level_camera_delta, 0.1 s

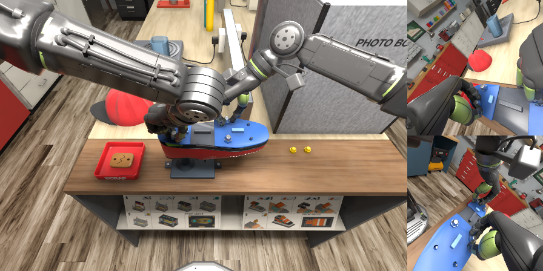R 62 381 376, -4 100 -1, -99 -4 -15, 14, tips 15 31 124, 24 60 126, 6 60 126, -10 40 66, -21 39 60. L -75 381 322, -3 100 2, 72 3 -69, 15, tips 15 -30 124, 24 -61 125, 7 -60 125, -10 -40 66, -21 -39 60. Base. Head 0 50. Camera 1386, 0 77 64, 100 0 0

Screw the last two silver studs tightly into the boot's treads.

R501500500500519500486t501512496i498492498m500496497r500500497l500500498 L500500500500518499485t502485496i499503499m499506498r500500498l500500498 B500500500
